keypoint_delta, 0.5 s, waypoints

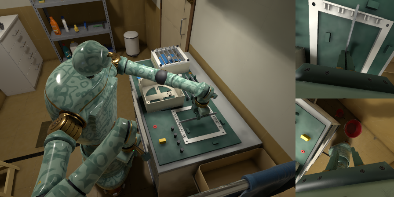R -92 666 287, 0 100 -1, -42 -1 -91, 38. L 257 779 573, 4 100 1, 24 0 -97, 3. Base. Camera 1659, -3 73 68, 100 4 0

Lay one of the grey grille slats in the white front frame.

L499515500498501505500501496 B500500500
